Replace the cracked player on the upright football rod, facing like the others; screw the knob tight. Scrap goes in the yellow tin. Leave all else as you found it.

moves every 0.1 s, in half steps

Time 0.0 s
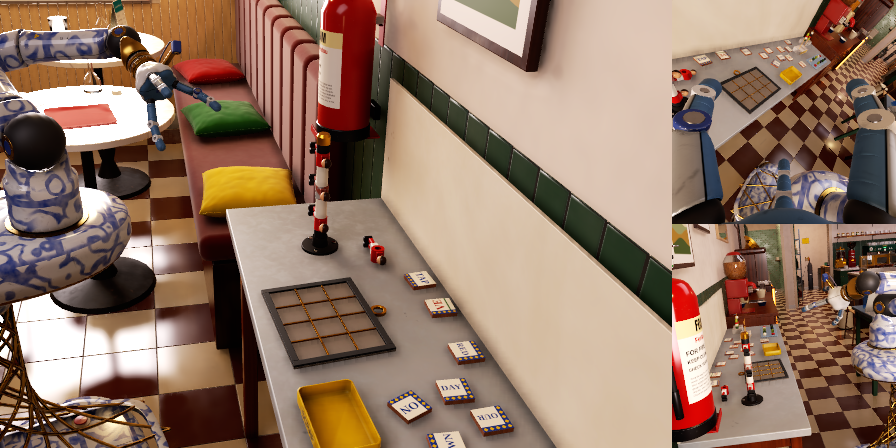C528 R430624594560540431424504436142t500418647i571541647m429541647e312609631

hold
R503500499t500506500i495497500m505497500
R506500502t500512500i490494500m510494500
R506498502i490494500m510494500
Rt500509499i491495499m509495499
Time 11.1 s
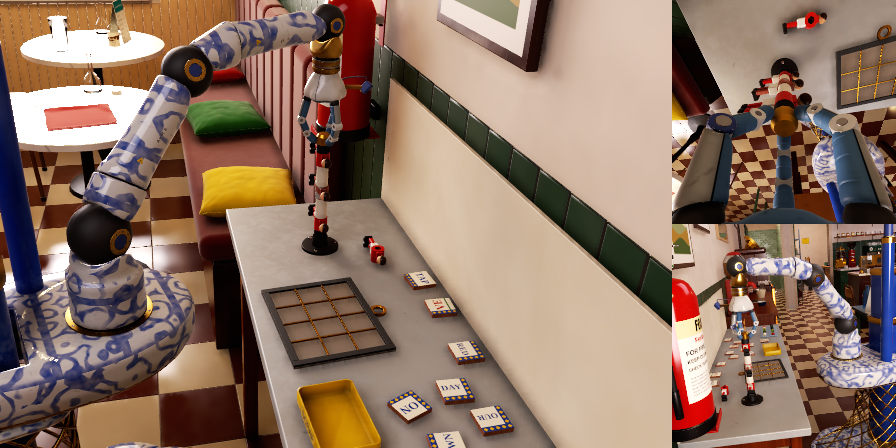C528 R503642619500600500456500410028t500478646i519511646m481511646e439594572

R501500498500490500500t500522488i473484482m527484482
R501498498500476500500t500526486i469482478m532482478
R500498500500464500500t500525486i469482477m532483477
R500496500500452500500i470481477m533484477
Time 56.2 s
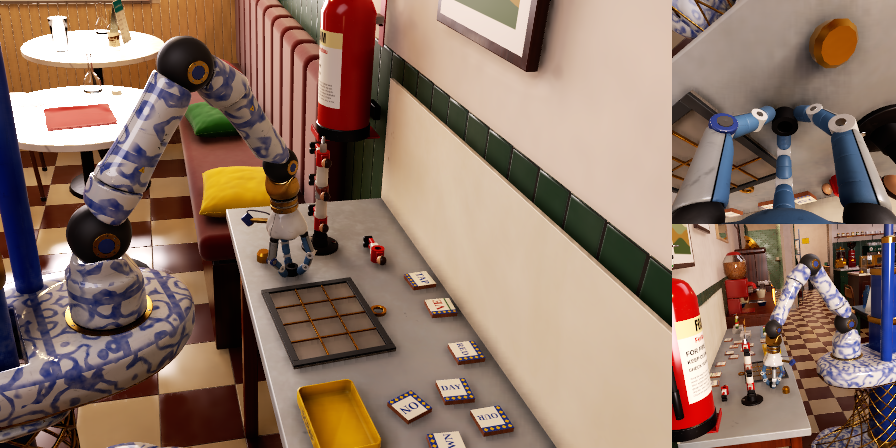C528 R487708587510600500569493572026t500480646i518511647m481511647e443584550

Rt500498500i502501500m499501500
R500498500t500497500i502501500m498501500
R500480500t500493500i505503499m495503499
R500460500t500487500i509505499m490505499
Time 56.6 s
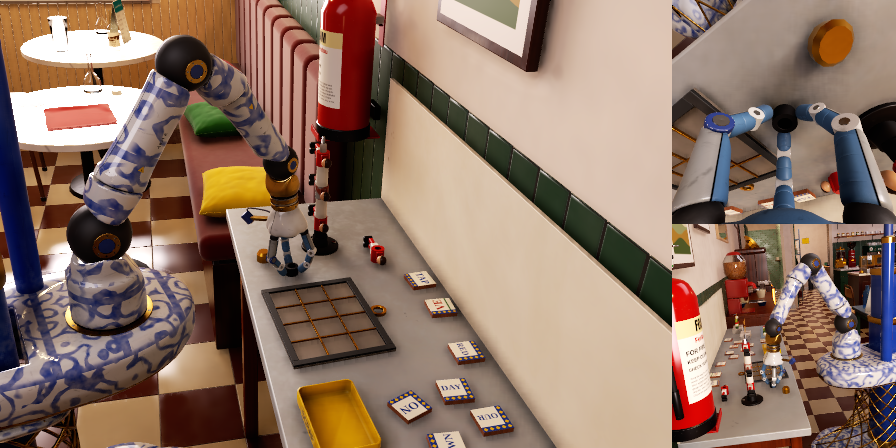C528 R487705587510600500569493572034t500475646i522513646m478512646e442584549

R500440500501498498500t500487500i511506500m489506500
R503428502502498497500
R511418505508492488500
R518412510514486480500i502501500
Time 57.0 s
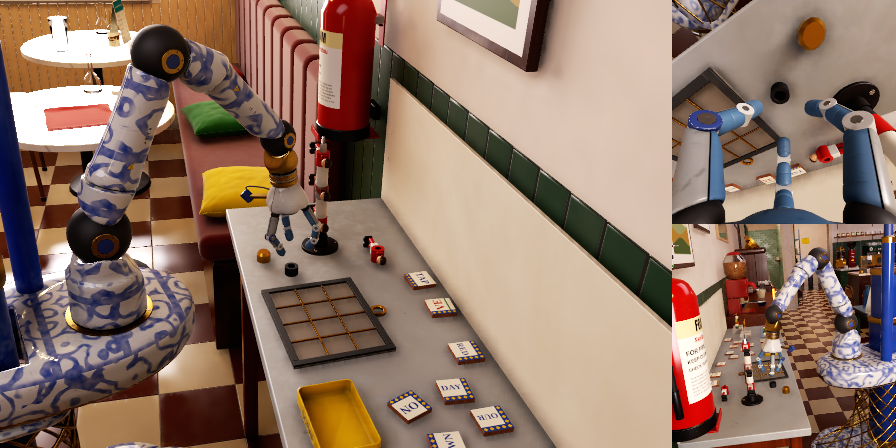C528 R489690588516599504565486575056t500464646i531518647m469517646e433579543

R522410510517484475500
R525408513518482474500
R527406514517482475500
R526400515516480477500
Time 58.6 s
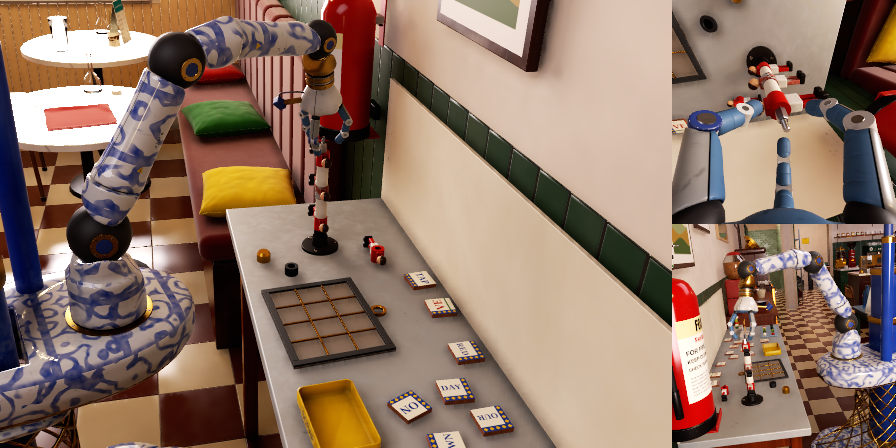C528 R502646619506596526527473592056t500464646i531518647m469518646e440582546

R498556499
R499540497
R500520500
hold
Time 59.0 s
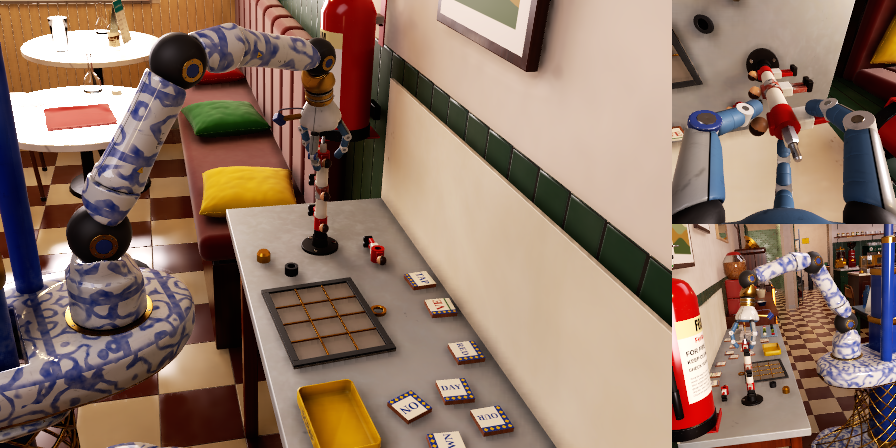C528 R502653619506596527527473592056t500464646i531518647m469518646e440582546

R500500500
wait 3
Rt500505500i495497500m505498500
R498500499t500511500i490494500m510495500
Rt500512500i490494500m510494500
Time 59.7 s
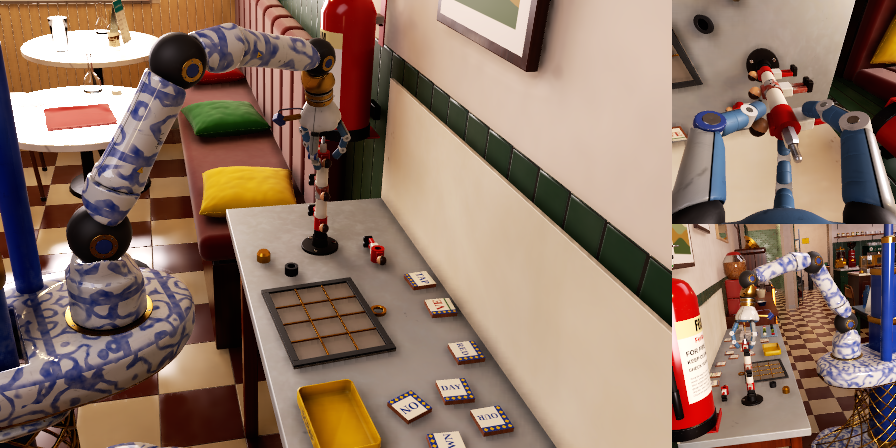C528 R502653619506596527527473592043t500471647i526515647m474515647e440582546

R498500499t500512500i490494500m510494500
R498500499t500501499i498499499m502499499
Rt500503498i494497497m506496497
Rt500506497i489495495m512493494
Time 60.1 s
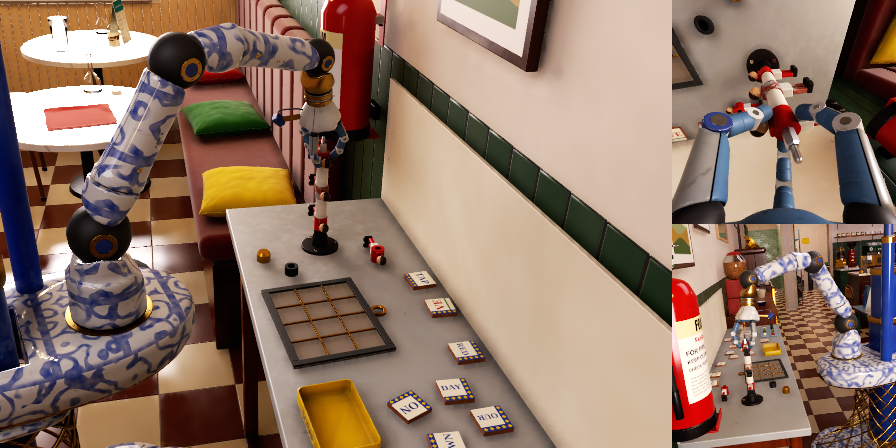C528 R502653618506596527527473592032t500477645i520511646m478512646e440582546

Rt500506498i491496496m510494496
hold
Rm510495496
R500496500i494499498
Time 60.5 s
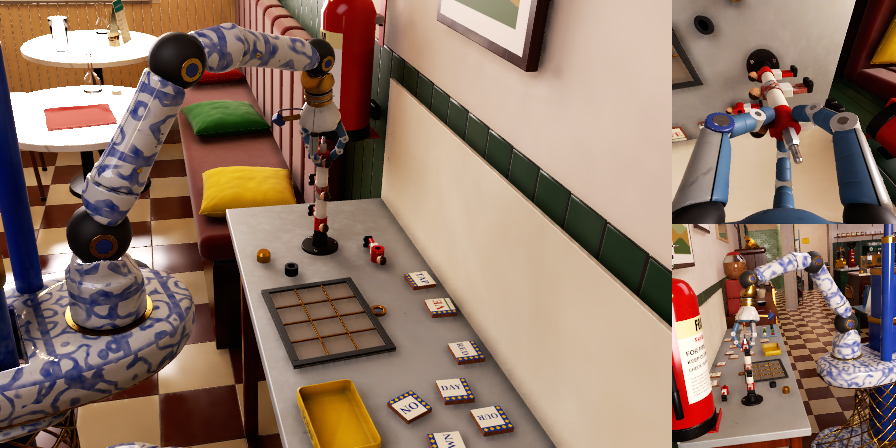C528 R502653619506596527527473592028t500479645i518508644m478512646e440582546

R500478500
R498456499t500503499i493500498m511495496
R498436499
R499426502t500503499m511494496
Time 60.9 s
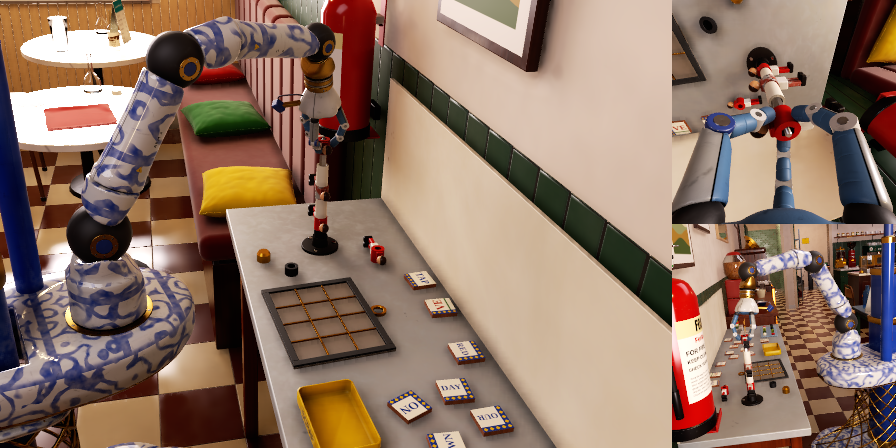C528 R502643619506596527527473592027t500480645i518508644m478512646e439582546

R500420500m512494495
R497424501501500498500t500503499i492500498
R481456506504500491500t500504499i491499497m513493495
R464494517509498480500t500505498i489499496m514492494
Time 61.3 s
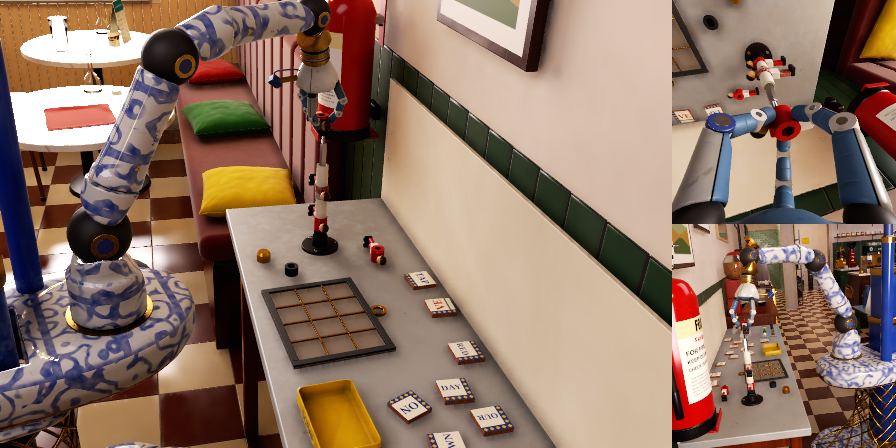C528 R500632620511595529526470592027t500481645i518508645m478512646e437581545

R449534521512498472500
R442564521513498470500m515492493
R438580523510496475500
R440584524507494483500
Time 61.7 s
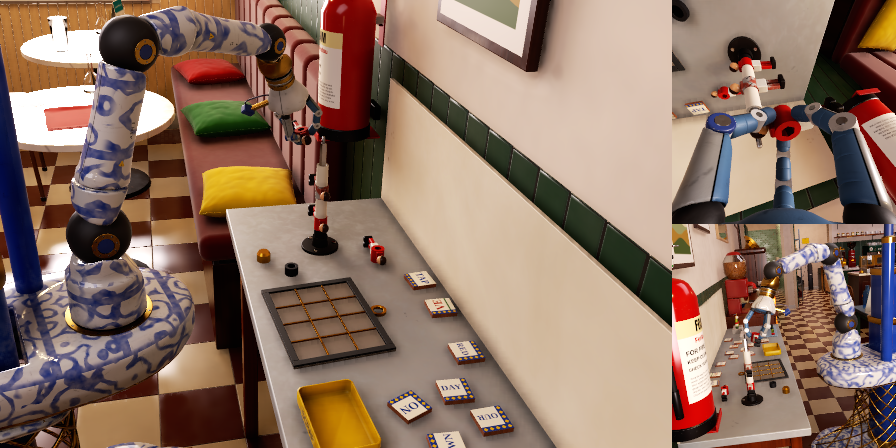C528 R488645625527589537516458589026t500481645i518508645m478512646e422575540

R449592521501494491500i489500496m515493493
R456596518497494501500
R461598517494492508500
R466598518494492513500
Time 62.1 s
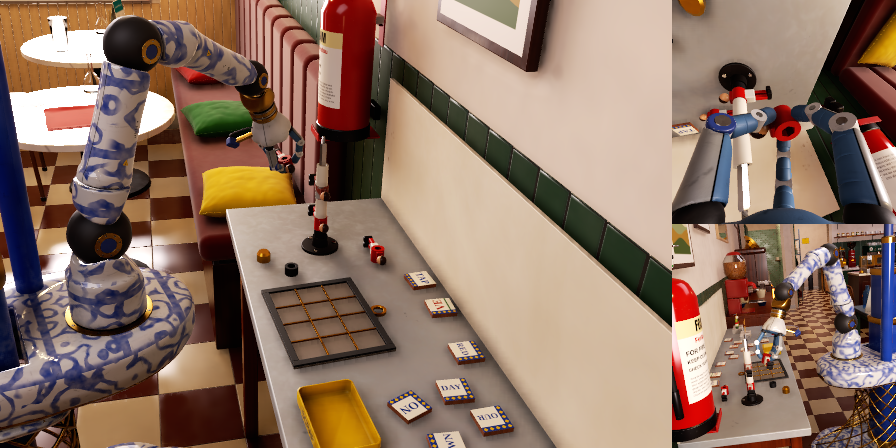C528 R479665629525590536512460591026t500481644i518508645m479512646e423575542

R467598516493490517500
R467598516492490519500i488501495
R467598516492490522500
R467598516491490523500
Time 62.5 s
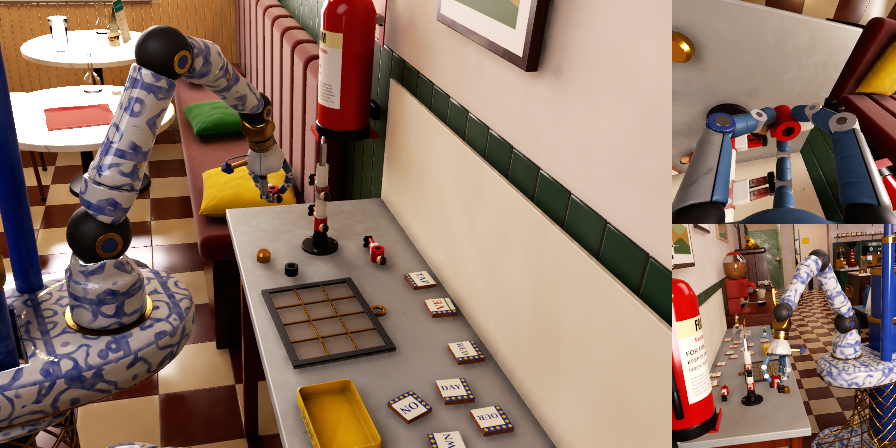C528 R472685632509594532511467594026t500481644i518508645m478512646e433581551

R475590512492492519500
R482582509495494514500i488501496
R489568505498496506500
R497556501
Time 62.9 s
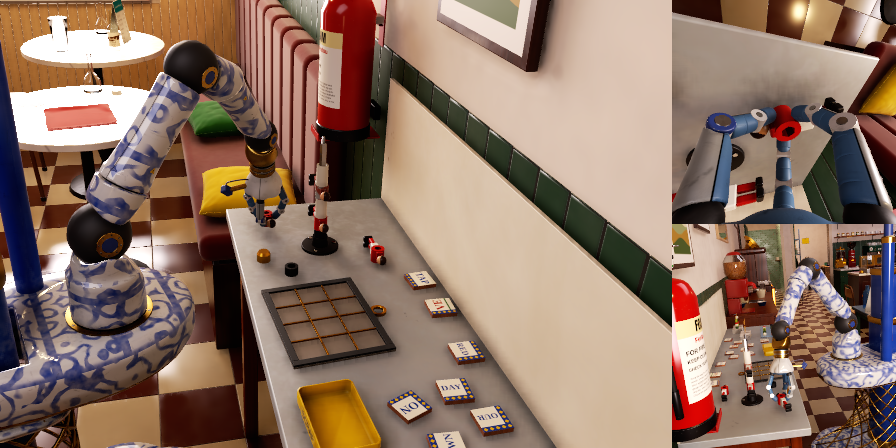C528 R468702634500596529509471595026t500481644i518508645m478512646e443588558

R498540499
R501526498
R501510498
Rt500503499
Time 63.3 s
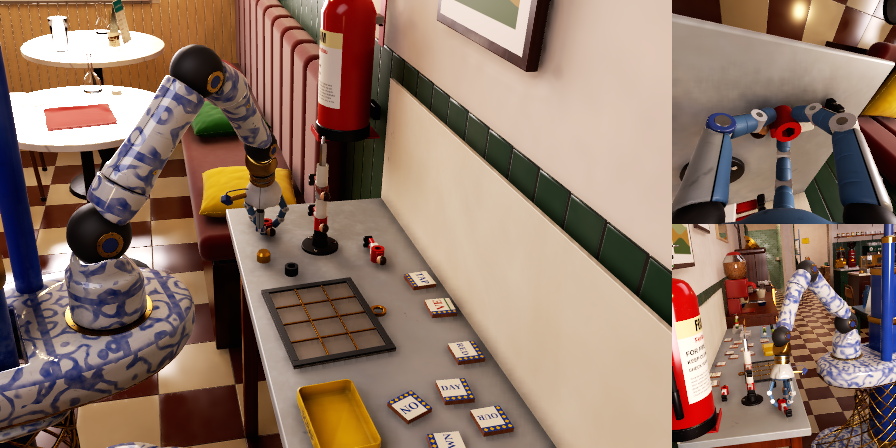C528 R468706634500596529509471595026t500482644i517508645m478512646e446591561

R500502500i488501496
hold
Rt500502499i492499497m512495495
Rt500501500i497500499m504498499
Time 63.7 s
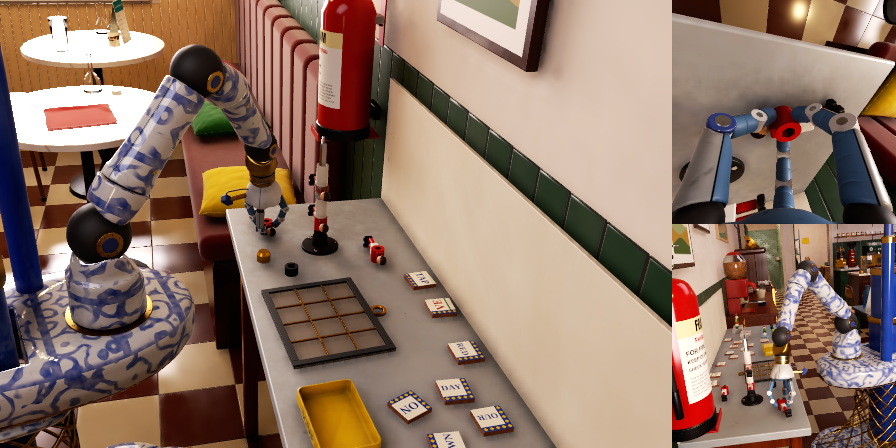C528 R468706634501596529509471595026t500482644i517508645m478512646e446591561

Rt500499500i501500500m499500500
Rt500498500i501501500m499500500
Rt500497500i502501500m499501500
Rt500497500i502502500m499501500
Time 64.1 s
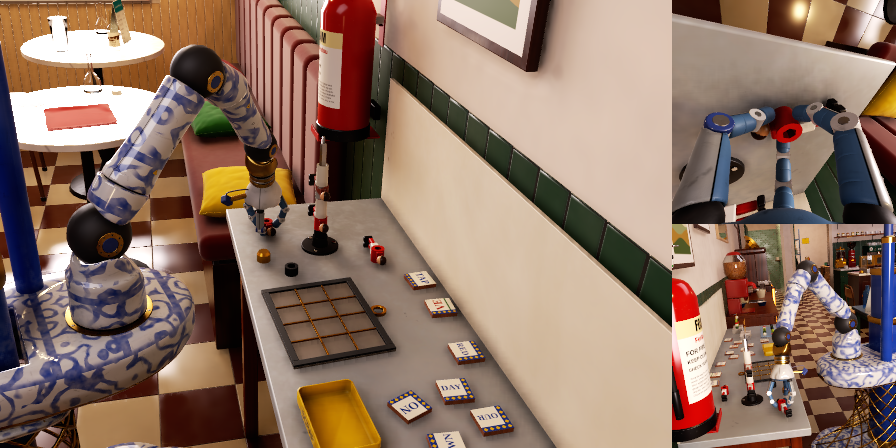C528 R468707634500596529509471595030t500479644i519509645m476513647e446591561

R500496500t500493501i506504501m496503500
R500478500t500491501i508506501m495504500
R500454500t500491502m496503500
R503434495501504498500t500494501i505504501
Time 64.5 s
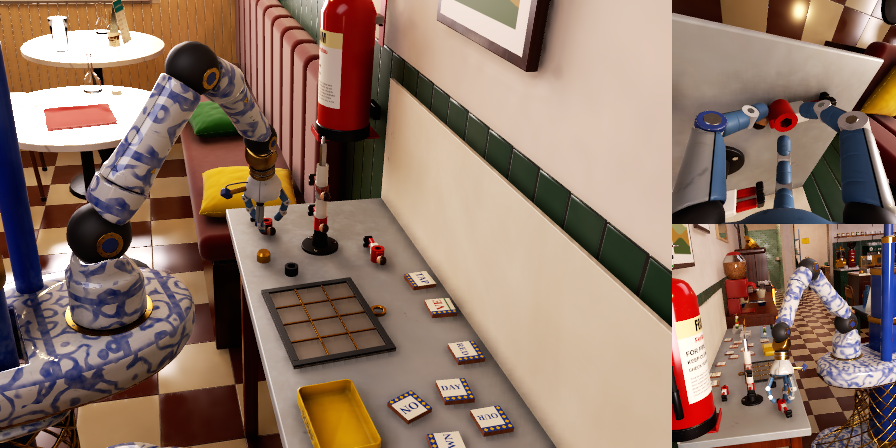C528 R468701633501596529509471595046t500470646i526514646m471516647e444589559

R507428490503508495500t500496501
R514432480508518488500i502502501
R519444472511526484500
R526448467513530482500
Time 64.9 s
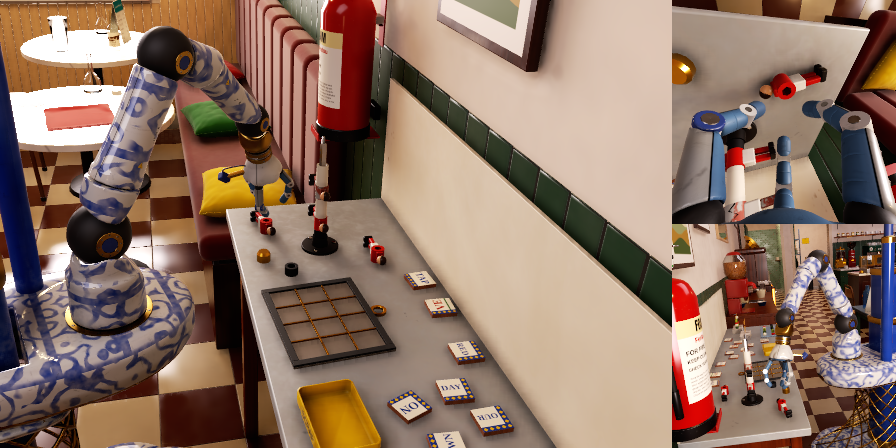C528 R472687629514593534520464591050t500467646i528516647m471517647e434581552

R529446464513532485500
R532440461512534489500
R535438456511536495500
R540436452510536502500
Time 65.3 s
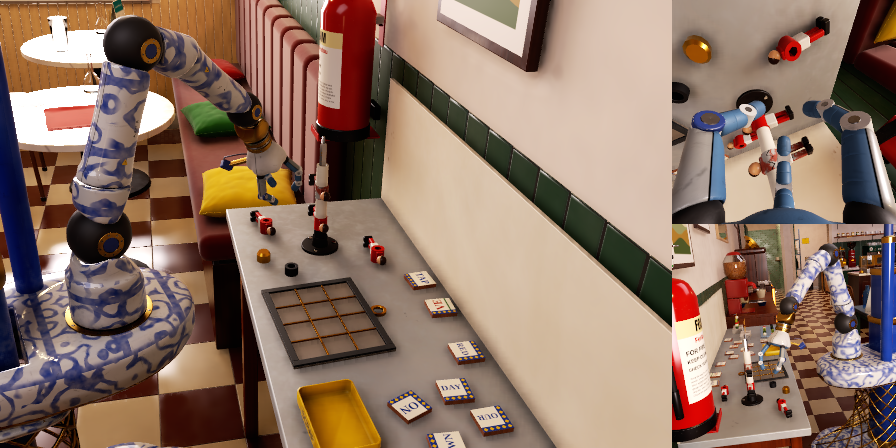C528 R479675621528589537539454580050t500467646i528516647m471517647e423575544

R543438449507536507500
R545440449502536511500
R546444454498534513500
R550458476498528510500
